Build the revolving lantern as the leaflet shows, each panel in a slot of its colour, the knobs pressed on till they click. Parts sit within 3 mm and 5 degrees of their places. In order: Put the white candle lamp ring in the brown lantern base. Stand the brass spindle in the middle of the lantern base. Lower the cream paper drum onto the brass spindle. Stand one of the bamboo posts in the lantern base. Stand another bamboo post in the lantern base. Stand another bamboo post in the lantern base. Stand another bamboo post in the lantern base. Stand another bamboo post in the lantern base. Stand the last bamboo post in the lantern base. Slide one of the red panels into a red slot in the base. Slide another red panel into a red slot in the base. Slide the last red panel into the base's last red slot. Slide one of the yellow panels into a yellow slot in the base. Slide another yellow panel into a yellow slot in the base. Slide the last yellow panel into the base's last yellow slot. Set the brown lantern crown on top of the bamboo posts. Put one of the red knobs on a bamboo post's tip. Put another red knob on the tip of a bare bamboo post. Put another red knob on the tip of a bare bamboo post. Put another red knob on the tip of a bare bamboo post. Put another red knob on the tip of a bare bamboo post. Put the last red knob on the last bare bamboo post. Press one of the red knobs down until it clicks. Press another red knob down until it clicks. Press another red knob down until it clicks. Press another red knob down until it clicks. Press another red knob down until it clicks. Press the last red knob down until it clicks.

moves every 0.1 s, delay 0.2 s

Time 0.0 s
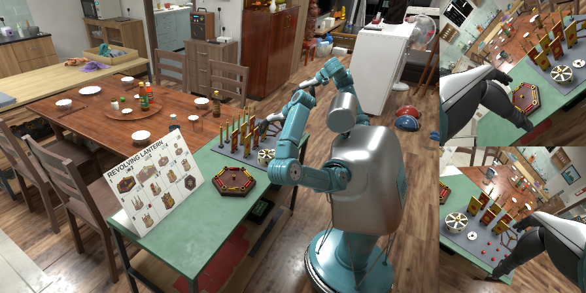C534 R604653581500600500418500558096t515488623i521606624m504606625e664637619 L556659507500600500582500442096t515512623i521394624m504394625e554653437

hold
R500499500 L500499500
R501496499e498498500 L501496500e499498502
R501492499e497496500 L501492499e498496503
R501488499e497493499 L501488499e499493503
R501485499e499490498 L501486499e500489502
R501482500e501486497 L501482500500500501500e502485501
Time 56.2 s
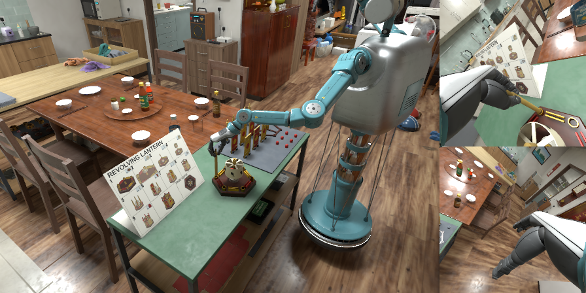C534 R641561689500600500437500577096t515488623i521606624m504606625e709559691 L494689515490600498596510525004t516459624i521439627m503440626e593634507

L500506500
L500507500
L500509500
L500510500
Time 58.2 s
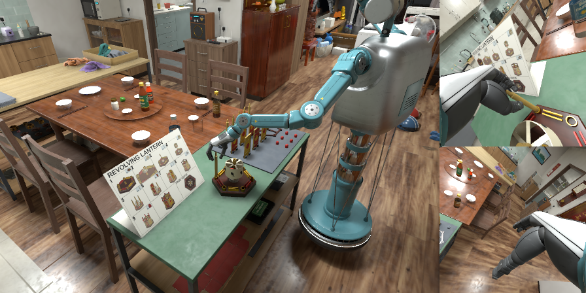C534 R641561689500600500437500577096t515488623i521606624m504606625e709559691 L494694515490600499596510525031t515475625i521429626m504429625e592636509

Li500501500
hold
L500498500
L500487500
L500474502
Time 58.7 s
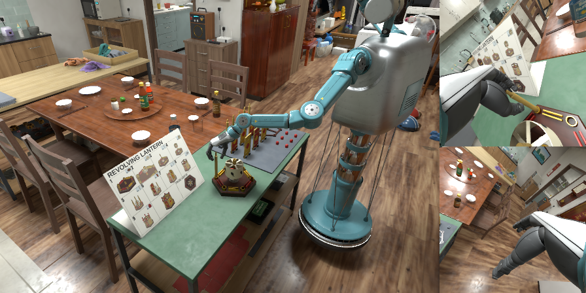C534 R641561689500600500437500577096t515488623i521606624m504606625e709559691 L494694515490600498596510525031t515476625i521430626m504430626e592636509

L503469512e500489491
L505471524e498492495
L507481538e495497502
L508491549500500499500
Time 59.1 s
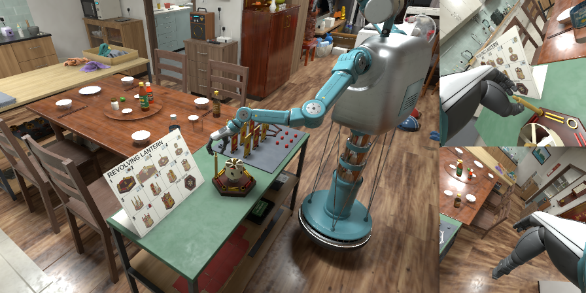C534 R641561689500600500437500577096t515488623i521606624m504606625e709559691 L494683519490600498596510525031t515476625i521430626m504430626e593632506

L509497554500500498500
L509500555
L510501555
L510502555501500499500
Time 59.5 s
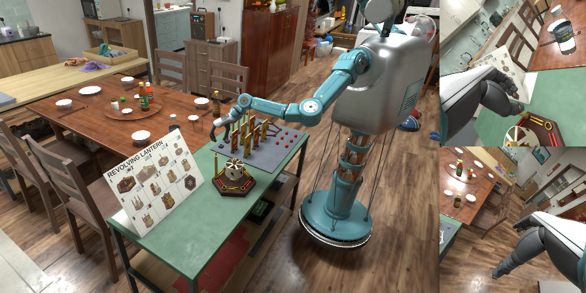C534 R641561689500600500437500577096t515488623i521606624m504606625e709559691 L498680542492600498596508525031t515476625i521430626m504430626e589634512

L510502554501500498500
L510502554
L509502555
L509503555500500499500
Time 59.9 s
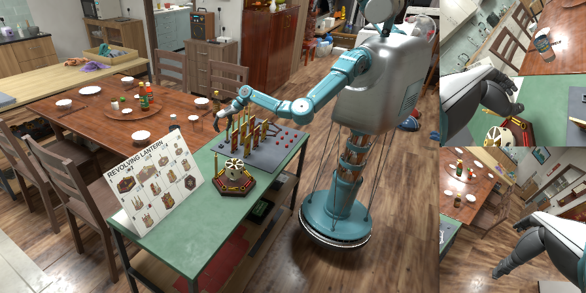C534 R641561689500600500437500577096t515488623i521606624m504606625e709559691 L501680563493600499596507526031t515476625i521430626m504430626e584638524

L510504554500500498500
L510505554
L509506553501500499500
L509508549
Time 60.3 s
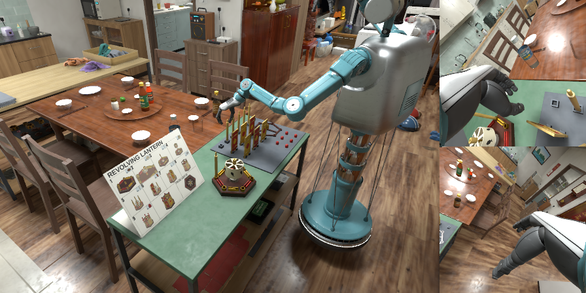C534 R641561689500600500437500577096t515488623i521606624m504606625e709559691 L505682586495600498597505526031t515476625i521430626m504430626e581643542

L507511536
L504513522500501500500
L501509510
hold
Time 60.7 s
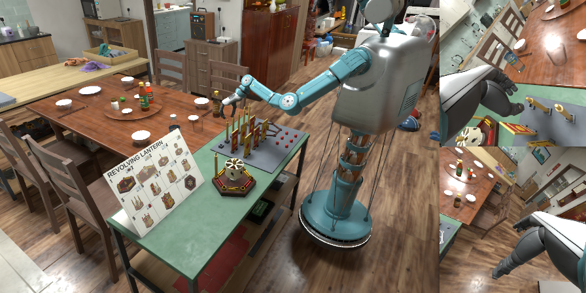C534 R641561689500600500437500577096t515488623i521606624m504606625e709559691 L508687605496600499597504525031t515476625i521430626m504430626e582645556

L500500500
hold
hold
L500508499500500499500t500497500i500503500m500503500
L500516499t501495499i500504499m500502499
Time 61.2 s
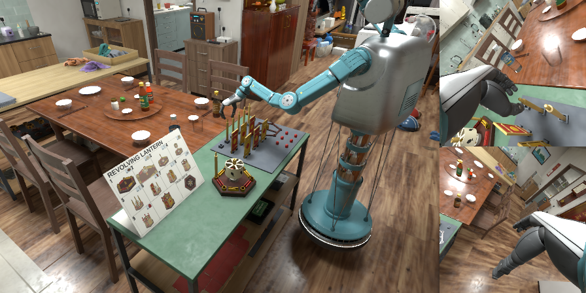C534 R641561689500600500437500577096t515488623i521606624m504606625e709559691 L508687606496600499597504525031t515476625i521430626m504430626e582645557

L500520500t500498500i500502500m500502500
L499520500m500501500
L500518500
L500514500
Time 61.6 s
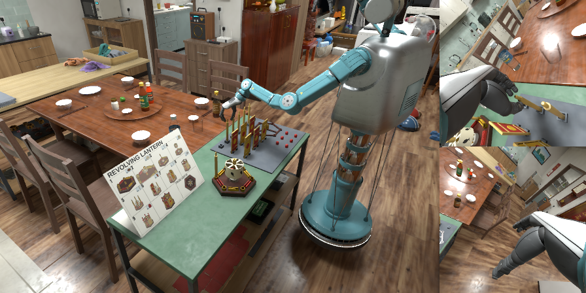C534 R641561689500600500437500577096t515488623i521606624m504606625e709559691 L507694606497600499597503525026t515473624i521433626m504432625e583646558

L500508500
hold
hold
L500500500
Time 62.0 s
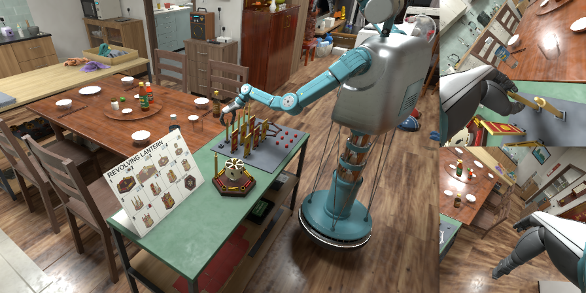C534 R641561689500600500437500577096t515488623i521606624m504606625e709559691 L507699606497600499597503525026t515474625i521433626m504433625e584647559

Lt501494500i500503500m500503500
Lt500495500i501503500
Lt500495500i501503500m499503500
Lt500494500i500503500m499503500
Lt500494500i500503500m500503501
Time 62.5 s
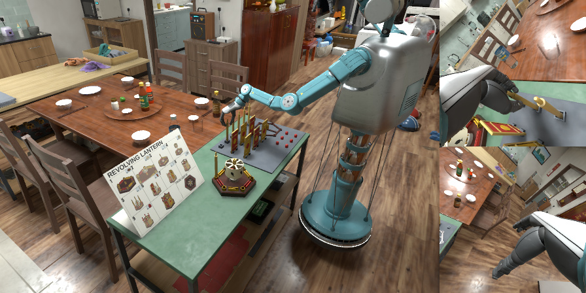C534 R641561689500600500437500577096t515488623i521606624m504606625e709559691 L507699606497600499597503525018t515469625i522435626m504435625e584647559

Lt501494499i500503500m500503500
Lt501493499i500503500m500504500
Lt501495499i500503500m500504499
Lt501493499m500504499
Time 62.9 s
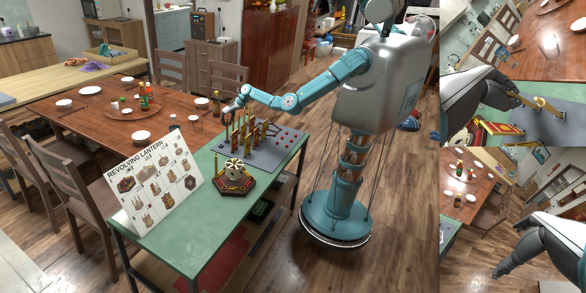C534 R641561689500600500437500577096t515488623i521606624m504606625e709559691 L507699606497600499597503525008t516462624i522438626m504439626e584647559

Lt500492498m501505499
Lt500491498i499503500
Lt499491497
Li499505499
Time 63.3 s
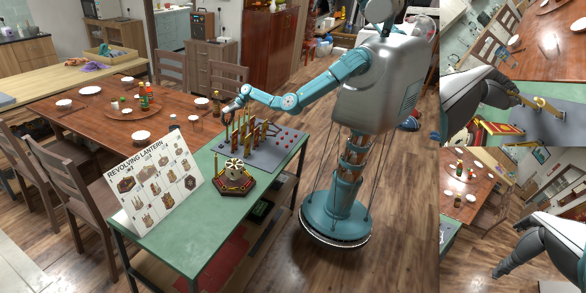C534 R641561689500600500437500577096t515488623i521606624m504606625e709559691 L507699606497600499597503525005t516460624i522438627m504442626e584647559

L500499500t498493497
L500490500
L500478500e494494494
L499465498
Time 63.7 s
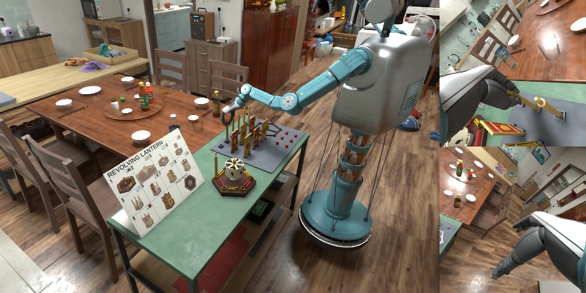C534 R641561689500600500437500577096t515488623i521606624m504606625e709559691 L507697606497600499597503525005t515460624i522438627m504442626e584647559

L499456495
L499451486
L499452478
L498457467
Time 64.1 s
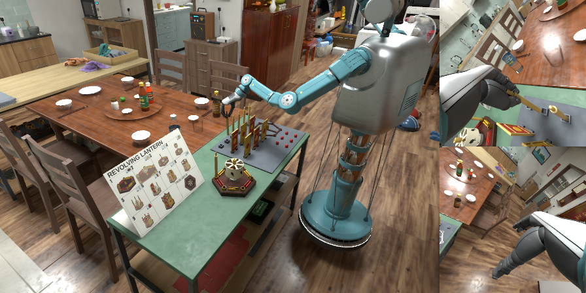C534 R641561689500600500437500577096t515488623i521606624m504606625e709559691 L507677602496600499597504525005t515460624i522438627m504442626e580643554

L497464458
L497475451
L497483447
L496490445e505488453
